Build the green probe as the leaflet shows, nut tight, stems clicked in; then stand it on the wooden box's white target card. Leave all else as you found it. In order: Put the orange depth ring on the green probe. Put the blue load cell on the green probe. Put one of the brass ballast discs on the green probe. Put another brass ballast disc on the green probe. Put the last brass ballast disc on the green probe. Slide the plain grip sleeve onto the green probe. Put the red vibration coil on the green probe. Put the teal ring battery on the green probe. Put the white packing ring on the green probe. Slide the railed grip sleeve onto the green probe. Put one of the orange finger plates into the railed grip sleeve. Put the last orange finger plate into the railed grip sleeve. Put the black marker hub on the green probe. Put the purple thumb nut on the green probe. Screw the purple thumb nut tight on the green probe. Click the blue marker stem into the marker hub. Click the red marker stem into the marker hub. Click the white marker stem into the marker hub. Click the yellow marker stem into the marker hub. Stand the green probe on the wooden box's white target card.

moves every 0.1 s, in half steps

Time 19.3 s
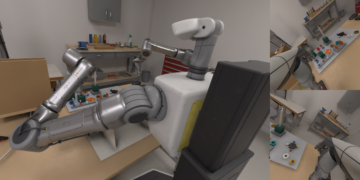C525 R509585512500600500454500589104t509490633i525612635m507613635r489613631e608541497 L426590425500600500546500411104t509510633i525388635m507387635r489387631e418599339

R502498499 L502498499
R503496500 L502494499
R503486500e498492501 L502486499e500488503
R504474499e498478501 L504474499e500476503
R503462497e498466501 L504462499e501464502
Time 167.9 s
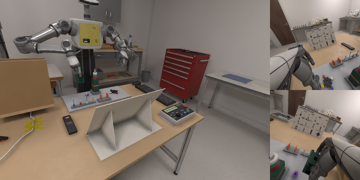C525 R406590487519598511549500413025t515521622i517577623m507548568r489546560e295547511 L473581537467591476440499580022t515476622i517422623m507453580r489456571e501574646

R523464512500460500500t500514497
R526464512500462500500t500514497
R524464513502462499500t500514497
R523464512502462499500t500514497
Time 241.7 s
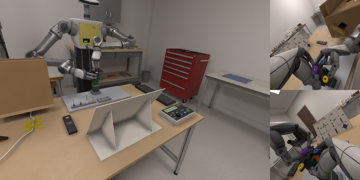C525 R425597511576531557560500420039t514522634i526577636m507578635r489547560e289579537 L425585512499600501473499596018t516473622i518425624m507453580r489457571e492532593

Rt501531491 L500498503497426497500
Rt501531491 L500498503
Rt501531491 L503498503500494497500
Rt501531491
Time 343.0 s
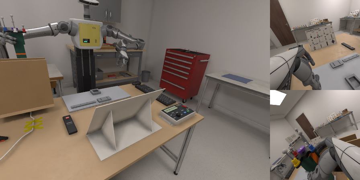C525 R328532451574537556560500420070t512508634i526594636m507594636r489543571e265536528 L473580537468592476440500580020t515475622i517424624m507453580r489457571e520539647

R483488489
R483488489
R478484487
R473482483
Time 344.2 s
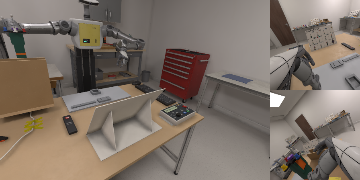C525 R310528438574537556560501420070t512508634i526594636m507594636r489543571e279522513 L473580537468592476440500580020t515475622i517424624m507453580r489457571e520539648

hold
hold
hold
R504498507
hold
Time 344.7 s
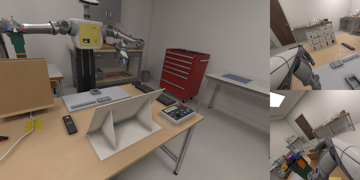C525 R310528438574537556560501420070t512508634i526594636m507594636r489543571e279522513 L473581537468592476440500580020t515475622i517424624m507453580r489457571e520539648

hold
R501496504
hold
hold
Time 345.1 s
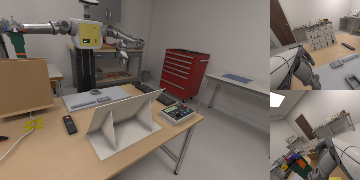C525 R310528438574537556560501420070t512508634i526594636m507594636r489543571e279522513 L473581537468592476440500580020t515475622i517424624m507453580r489457571e520539648

hold
hold
hold
hold
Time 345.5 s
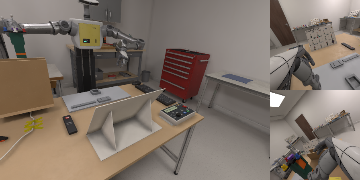C525 R310528438574537556560501420070t512508634i526594636m507594636r489543571e279522513 L473580537468592476440500580020t515475622i517424624m507453580r489457571e520539648

hold
hold
hold
hold
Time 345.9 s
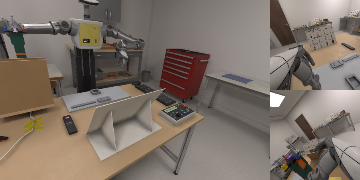C525 R310528438574537556560501420070t512508634i526594636m507594636r489543571e279522513 L473580537468592476440500580020t515475622i517424624m507453580r489457571e520539648

done
